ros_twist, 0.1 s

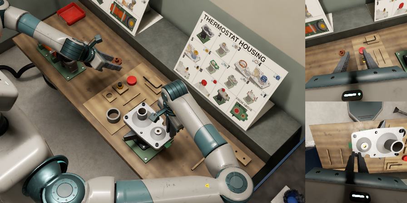R 524 -188 1031, 0 0 -100, 24 97 0, 12. L 606 230 990, 62 -10 -78, -16 -99 1, 54. Base. Camera 32 -588 2234, 38 38 -84, 71 -70 0

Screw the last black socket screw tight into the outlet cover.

right_twist: {linear: {x: 0.000, y: 0.000, z: 0.000}, angular: {x: 0.00, y: 0.00, z: -2.08}}
right_gripper: {position: 0.000}
left_twist: {linear: {x: 0.000, y: 0.000, z: 0.000}, angular: {x: 0.00, y: 0.00, z: 0.00}}
left_gripper: {position: 0.054}
cmd_vel: {linear: {x: 0.000, y: 0.000}, angular: {z: 0.00}}
